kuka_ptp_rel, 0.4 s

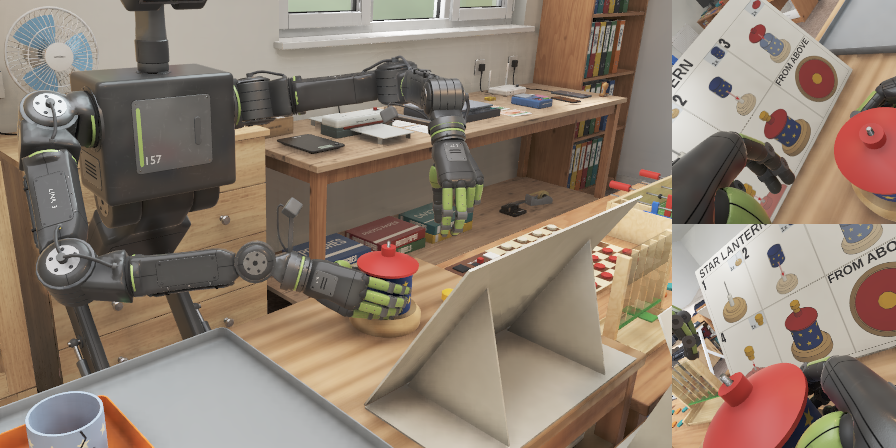R joints 52 14 -66 83 -148 23 -82, 561 157 872, 0 94 -33, 100 0 1, 77, tips 16 3 125, 21 94 125, 4 95 125, -13 93 121, -27 90 109. L joints 105 54 -99 85 97 -57 4, 584 269 967, 0 0 -100, -88 47 0, 44, tips 14 -17 124, 24 -76 126, 6 -76 125, -10 -40 66, -21 -39 60. Torso joints 334. Base. Camera 1316 -549 1373, -73 58 -36, 61 79 3

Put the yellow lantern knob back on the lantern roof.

R: PTP_REL {A1 -0.40, A2 -0.10, A3 -0.18, A4 -0.62, A5 -0.14, A6 -0.76, A7 -0.21}
R: GRIP(62.2)
R: SET_ring({ring_x 0.9, ring_y -1.2, ring_z -0.2})
L: PTP_REL {A1 -7.13, A2 1.63, A3 -3.12, A4 -0.57, A5 -3.55, A6 9.15, A7 -0.55}
L: GRIP(44.4)
